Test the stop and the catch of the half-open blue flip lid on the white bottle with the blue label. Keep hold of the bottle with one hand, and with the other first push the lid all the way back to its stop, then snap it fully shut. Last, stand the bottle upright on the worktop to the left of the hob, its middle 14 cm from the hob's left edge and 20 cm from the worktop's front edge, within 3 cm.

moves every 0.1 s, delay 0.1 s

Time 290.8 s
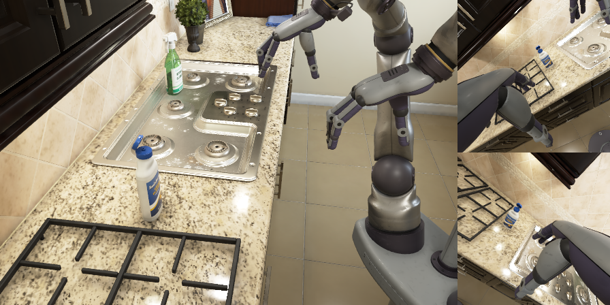C535 R537592471500600500401500515106t516488636i528615637m506616638r482616634 L563593399501600500599499485106t517512636i528385637m505384638r482384634

hold
R498502500499500500500
R494504501497500500500
R487509502494500501500m500499500r500499500
R479515503490500502500
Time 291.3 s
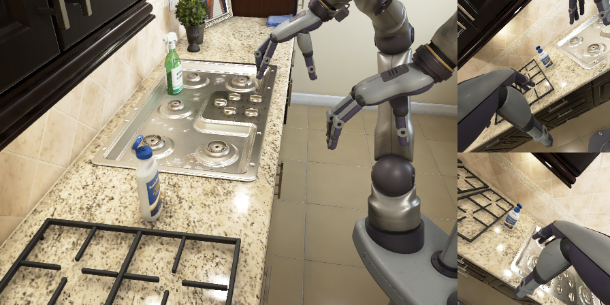C535 R535593471500600496401500515106t516488636i528615637m505616638r482616634 L563593399501600500599499485106t517512636i528385637m505384638r482384634

R471522503486500502500t500503501i500498501r500499500
R465526503484501503500t500507502i500496501m500498500r500499500
R462528504483501503500t500501500i500499500m500499500r500499500
R461530505482501503500t500501500i500499500
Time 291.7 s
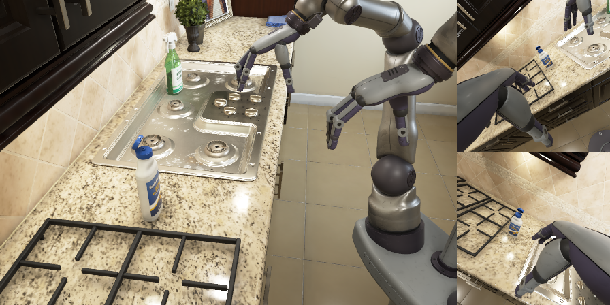C535 R522603472497597476401500515105t517492637i528612638m505614638r483614634 L563593399501600500599499485106t517512636i528385637m506384638r482384634

R460530505481501504500t500498500m500498500r500499500
R461529505482501504500t500500501i500499500r500498500
R460531505482501504500i500499500m500498500
R461531505482502504500i500499500r500499500
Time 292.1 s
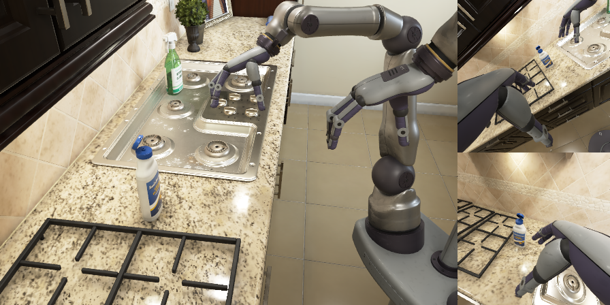C535 R505615472493586450401500515105t516491637i528611638m505612638r483613634 L563593399501600500599499485106t517512636i528385637m506384638r482384634

R462530505482502503500t500503501i500498501m500499500r500499500
R462530504482501503500t500507502i500496501m500498500r500498500
R461530504482501503500t500501500i500499500m500499500
R461530503482501503500t500505501i500497500m500498500r500498500
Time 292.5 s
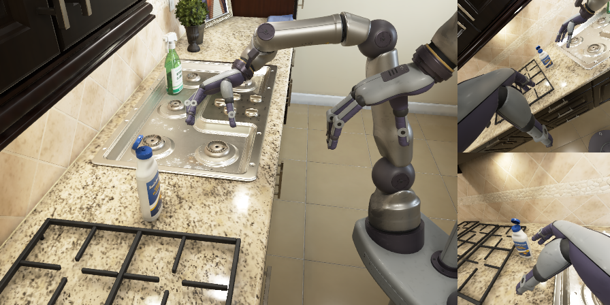C535 R488627473488570429401500516098t517495638i528608639m506611638r483611634 L563593399500600500599499485106t517512636i528385637m506384638r482384634

R461530503482501503500t500497499i500502499m500499500
R461531503482501504500t500503500i500498500m500497500r500498500
R462530502482501504500t500499499i500500499m500498500
R462531502481502503500t500502500i500498500
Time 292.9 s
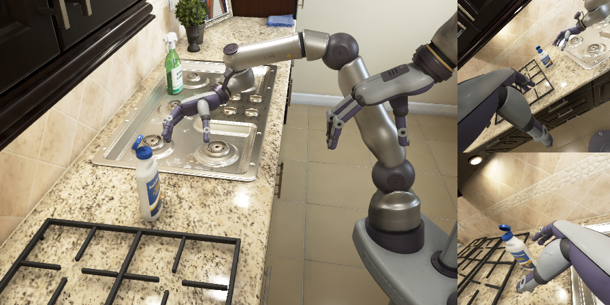C535 R471640474485548414401499517095t517497638i528608638m506609638r483609634 L563593399500600500599500485106t517512636i528385637m506384638r482384634

R465529502482501502500t500506501i500495501m500497500
R470524501485501502500t500499499i500500501m500499500
R478517501489501502500i500501500
R486511500493501501500m500501500
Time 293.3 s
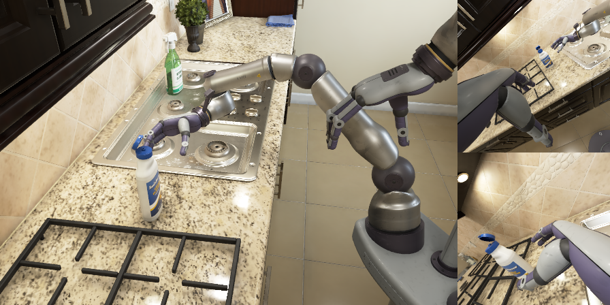C535 R456650474483526405402500518091t517499637i527606639m505607638r483608634 L563593399501600500599499485106t517512636i528385637m506384638r482384634

R493505500t500498500
R497502500499501500500
hold
R500501500
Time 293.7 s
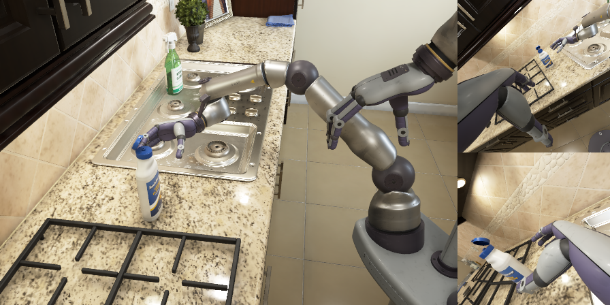C535 R453652475482521404402500519095t517495637i528607638m506607638r483608634 L563593399501600500599499485106t517512636i528385637m505384638r482384634

hold
hold
R500500499m500499500
R499501495t500502500r500498500
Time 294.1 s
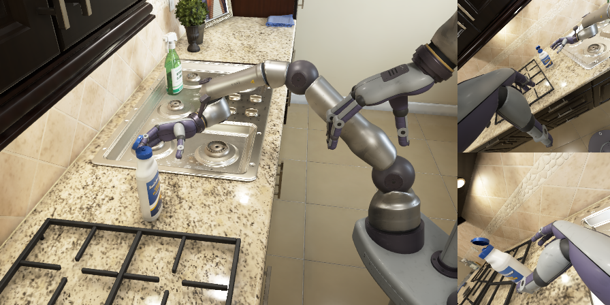C535 R453652475481521404402500519095t517495637i528607638m505607638r483608634 L563593399501600500599499485106t517512636i528385637m506384638r482384634

R499501489t500508501i500496500m500497500r501494500
R498502479500499500500t500504500m500495500r500496500
R498502472t500503500i500496500m500495500r500495500
R497503467500499500500t500502499i500496500m500495500r500495500
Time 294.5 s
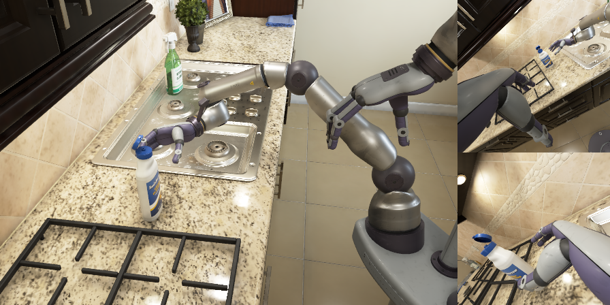C535 R452653468482521404402500518086t517501637i527603638m506603638r483604634 L563593399501600500599499485106t517512636i528385637m506384638r482384634

R498502467t500505500i499494500m500495500
R498503468t500503500i500496500m500495500r500495500
R498503470500499500500t500504500i500497500m500495500r500495500
R498503477t500503500i500497500m500495500r500495500
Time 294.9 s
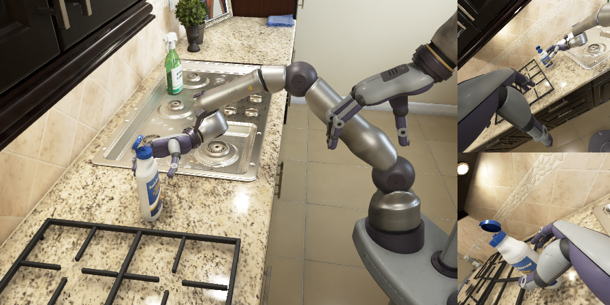C535 R451654454483521404402500518077t517504637i527598638m506597638r484598634 L563593399501600500599499485106t517512636i528385637m505384638r482384634

R499501485t500503500i500496500m500495500r500495500
R499500494t500504500m500495500r500495500
Ri500496500m500495500r500495500
R500500500t500504500i500496500m500495500r500495500
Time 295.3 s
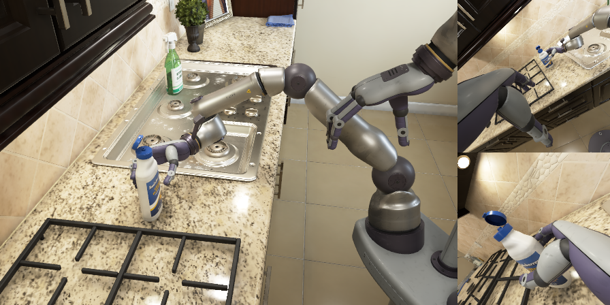C535 R451655448483521404401500517068t517509637i526594638m505591638r485592634 L563593399501600500599499485106t517512636i528385637m505384638r482384634

Rt500504500i500496500m500495500r500495500
Rt500504500i500496500m500495500r500495500
Rt500504500i500495500m500495500r500495500
Rt500504500i500495500m500500499r500495500 Lt516491503i501493497m500497500
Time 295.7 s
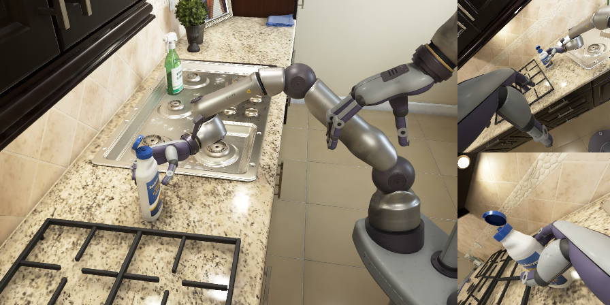C535 R451655448483521404401500517058t517513637i526589638m506586638r485586634 L563593399501600500599499485106t517512636i528385637m505384638r482384634

Rt500504500i500495500m500501500r500495500 Lt550461497i502479490m500483497r499492498
Rt500504500i499494500r500500499 Lt565428479i504465477m500467490r498481493
Rt500505500i499494500r500501500 Lt544406457i504467475m500462484r497467482
Rt500505500i500497500r500501500 Lt501411449i502480483m500465479r497470481
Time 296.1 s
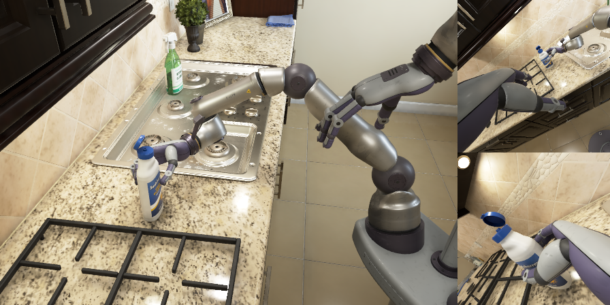C535 R451655448483521404401500517050t517518637i525583638m505586638r485583634 L563593399501600500599499485087t578462626i531357622m505360632r481370629

Rt500505500i500500499 Lt478443466m500479484r498481485
Rt500505500 Lt480476487i500498497m500489489r499490491
Rt500504500 Lt490495500i500502502m500503502r500497497
Rt499505500i500500501 Lt493506510i499510510m500545527r502515511
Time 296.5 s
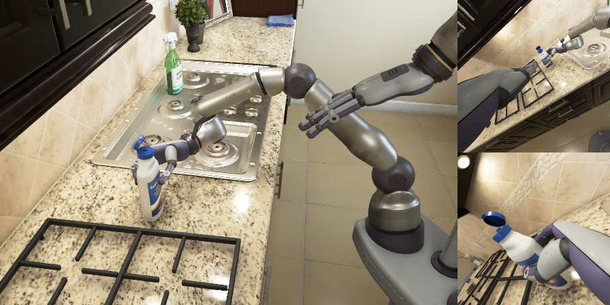C535 R451655448484521404401500517045t517523637i525583638m505586638r485584634 L563593399501600500599499485035t567390584i533344610m506332613r478344611

Rt500508498i500495499m500497499r500498500 Lt487514516i498517515m500608517r507573525
Rt501518495i499488498m500493498r500497499 Lt478520517i498521516m500624475r510617492
Rt502526492i499483496m500491498r500495499 Lt476518510i498514510m500589450r509607452
Lt483511506i499512507m500538452
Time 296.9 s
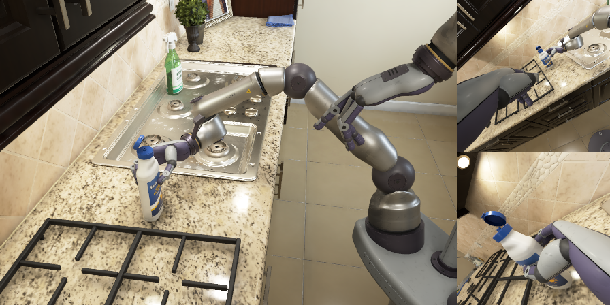C535 R451655448484521404401500517041t517526636i525583638m505584637r485583634 L563593399501600500599499485000t548406602i531364627m506453621r487441626

Rt502526493i499483497m500493499 Lt493505500i499510505m500510477
Lt499503501m500503489r500503490
Lr500501496
R500499500t503533489i498479495m500491498r500495499 Lt500501500
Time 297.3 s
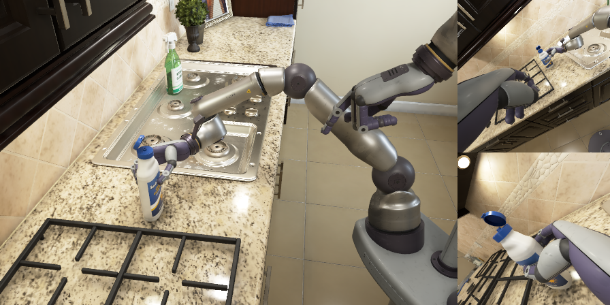C535 R451655448484521404401500517040t517526637i525582638m505583637r485583634 L563593399501600500599499485000t536413604i529375633m505472585r489475579

R501496500 Lr500500498
R503490499t504534488i498478494m500490497
R506479499 L497501502500501501500
R509471499499498501500 L494503504501503502500
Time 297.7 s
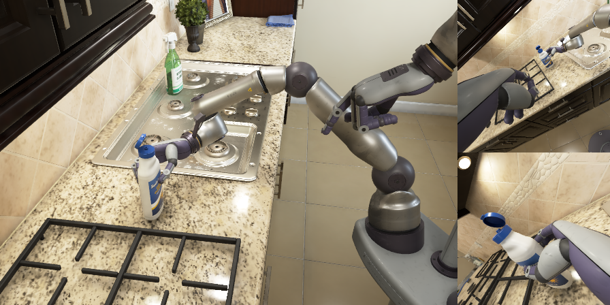C535 R452652448484521404401500517039t515526637i525581638m506583638r485583634 L563593399500600500599500485000t536414604i529376633m506472584r489475577

R517471500500493501500 L487507509502506504500
R525475500500488500500 L480511513504509507500
R528484499500485500500 L474514517505511509500
R528492499500483500500 L470516519505513511500
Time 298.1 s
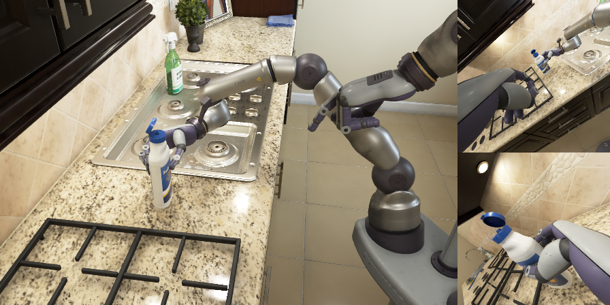C535 R461641448495521402400500505039t515526637i525581638m506583637r485583634 L556597404493600504597508475000t536414604i529376633m505472584r489475577

R528496499500482500500 L468517521505514511500
R528497498499482500500 L468517521506514511500
R528498497499482500500t506535488 L467518522506515512500
R528498498500482500500 L467518521506515512500
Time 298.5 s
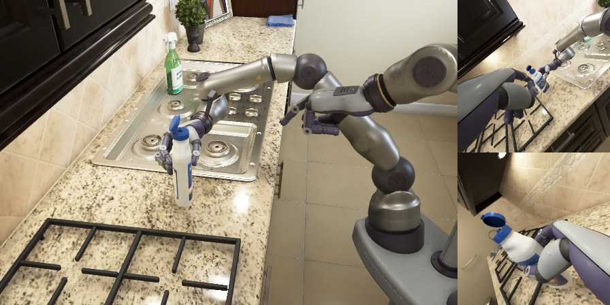C535 R474640447521521404402500479039t515526637i525581638m506583637r485583634 L542604413480597515587525457000t536414604i529376633m506472584r489475577

R528498498500482500500 L466518521506514511500
R527498497500482500500 L467517520506514511500
R524498497499484500500 L470516518505513510500
R520498498499487500500 L475513515505510509500
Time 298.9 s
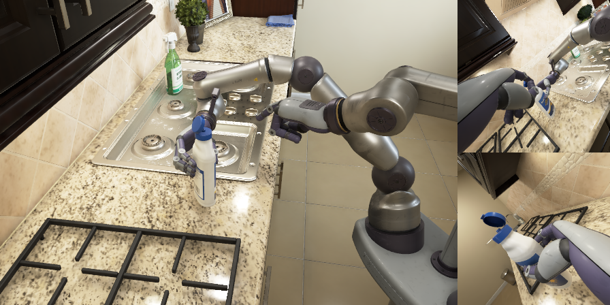C535 R487640446545521413411500454039t516526637i525581638m505583637r485583634 L527612423469591528571542443000t536414604i529376633m505472584r489475577

R514499499500491500500 L483509512504507506500
R508499498500495500500 L490505506502505504500
R504499499500497500500t507535487 L495503503
L498501501
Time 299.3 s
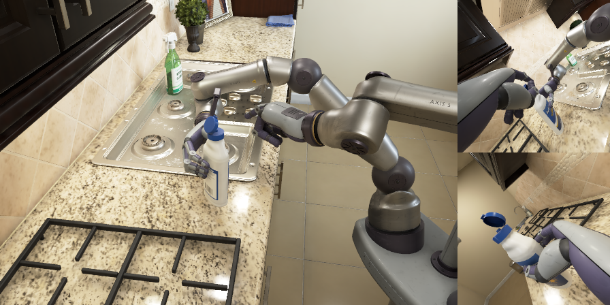C535 R493640445555521419417500444039t516526637i525581638m505583637r485583634 L520615427465587535561550439000t536414604i529376633m505472584r489475577

hold
hold
L496503501
L491506503
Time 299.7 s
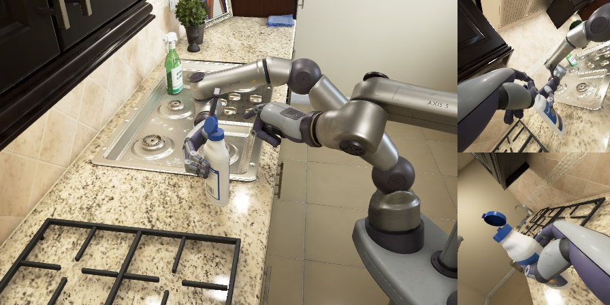C535 R493640445556521420418500443039t517526637i525582638m506583637r485582633 L520615427465587535561550439000t536414604i529376633m505472584r489475577

L484510505
L478513507
L475515507
L475513505
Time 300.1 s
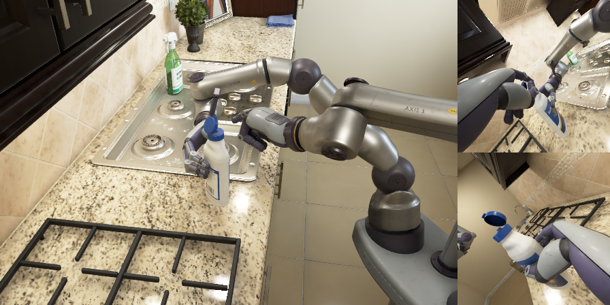C535 R493640445555521419418500443039t517526637i525582638m506583637r485582633 L512620430465587535561549438000t536414604i529376633m506472584r489475577

L478505501
L482497498
L486493495
L487493492
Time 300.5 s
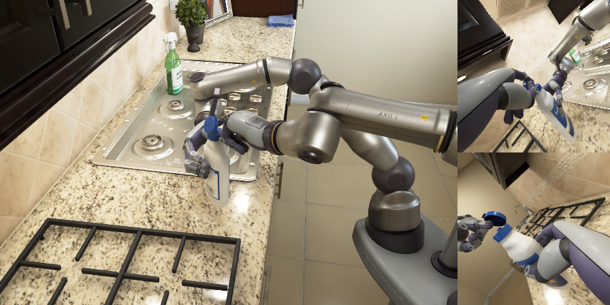C535 R493640445555521419418500443039t517526637i525582638m505583637r485582633 L503622430465587535561549438000t536414604i529376633m506472584r489475577

L488494491
L487497491
L488501491
L489504491
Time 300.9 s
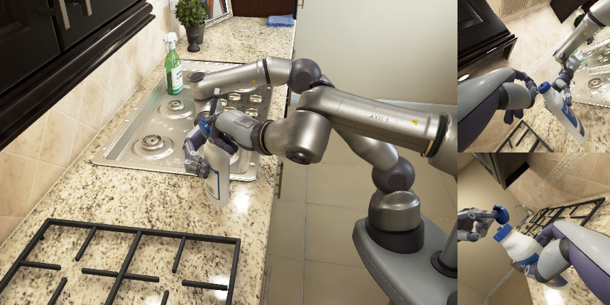C535 R493640445555521419418500443039t517527637i525582638m506583637r485582633 L497620426465587535561550438000t536414604i529376633m505472584r489475577

L492505494
L494505496
hold
L499501499
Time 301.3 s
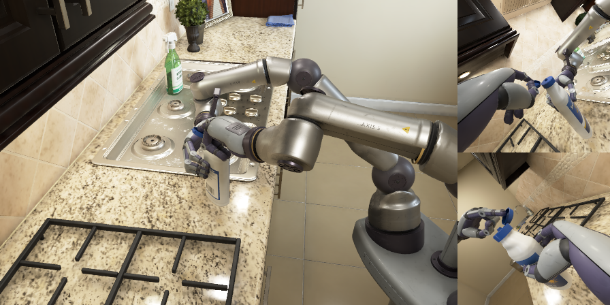C535 R493640445555521419418500443039t517527637i525582638m505583637r485582633 L494622424465587535561550439000t536414604i529376633m505472584r489475577

hold
hold
Rt505534488i498477494 L499502500
L498504499
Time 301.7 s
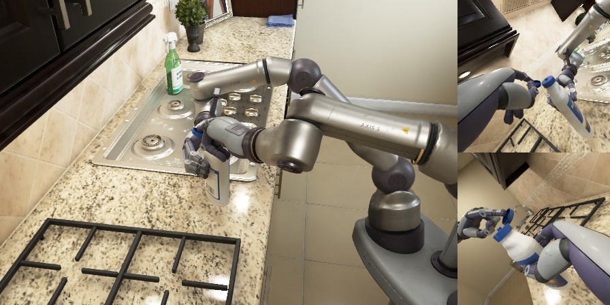C535 R493640445555521420418500443039t517527637i525582638m505583637r485582633 L494622424465587535561550439000t536414604i529376633m506472584r489475577

hold
hold
L500501500
hold
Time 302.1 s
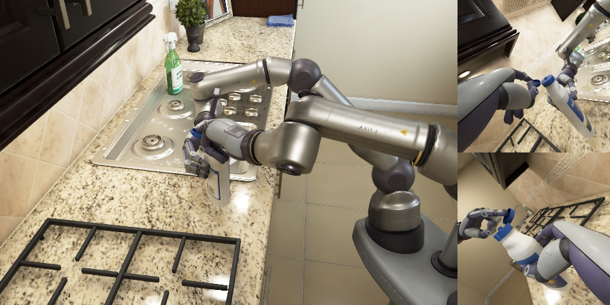C535 R493640445555521420418501443039t518526637i525582638m506582637r485582633 L493623423465587535561550439000t536414604i530375632m506472584r489475577

L500501500i500502501
hold
L499500500
L497497498i500503501
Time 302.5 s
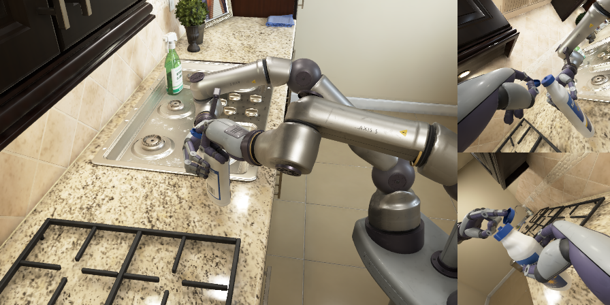C535 R493640445556521420418501443039t518526637i525582638m506582637r485582633 L493623423465587536561550439000t536414604i530375632m506472584r489475577

L493493496
Rt503534488r500496500 L488489492
L484491489
L485504489
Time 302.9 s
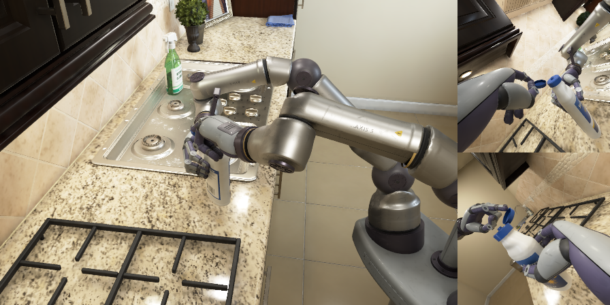C535 R493640445555521420418500443039t518526637i525582638m506582637r485582634 L489619421465587535561550438000t536414604i529377633m505472584r489475577

L489518492i500499500
L497522497
L505520503
L510505507
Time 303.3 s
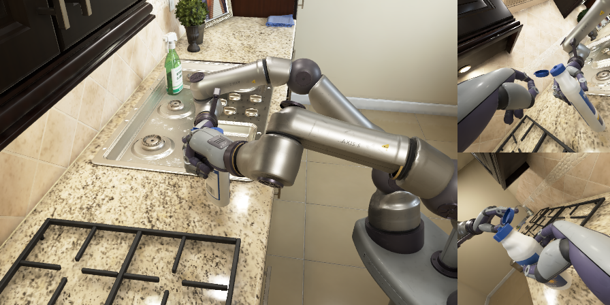C535 R493640445555521419418500443039t517526637i525582638m505582637r485582634 L486626419465587535561550439000t536414604i529376633m506472584r489475577

L511492508
L511483508
L511481509
L514483510
